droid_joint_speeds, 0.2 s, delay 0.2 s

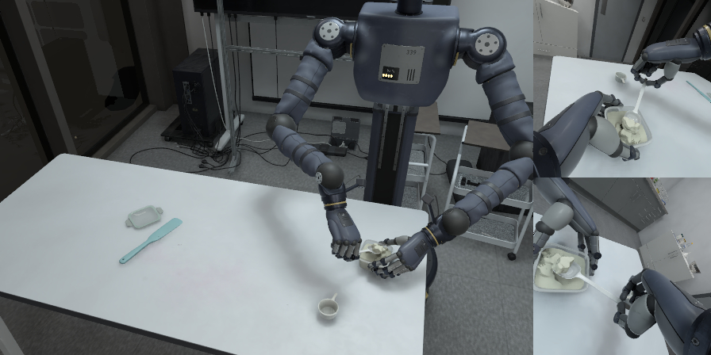R joints 45 21 -54 80 37 -57 -6, 631 -70 78, 17 -14 -97, 68 73 1, 0, tips 18 36 107, 19 54 108, 7 44 69, -10 41 61, -22 40 56. L joints 34 32 -62 78 96 -19 12, 552 22 35, -12 -81 -57, -99 15 0, 81, tips 16 2 125, 21 -96 126, 4 -92 125, -12 -90 121, -27 -89 109. Torso joints 715. Camera 1486 27 964, -76 -27 -59, -30 95 -4

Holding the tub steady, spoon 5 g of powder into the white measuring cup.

[0.05, -0.20, 0.24, -0.79, 0.98, -0.03, -0.69, 1.00, 0.000, 0.000, 0.000, 0.000, 0.000, 0.000, 0.000, 0.000, 0.000, 0.000, 0.000, 0.000, 0.000, 0.000, 0.000, 0.00, 0.00, 0.00, 0.00, 0.00, 0.00, 0.00, 0.31, 0.000, 0.000, 0.000, 0.000, 0.000, 0.000, 0.000, 0.000, 0.000, 0.000, 0.000, 0.000, 0.000, 0.000, 0.000, 0.000]
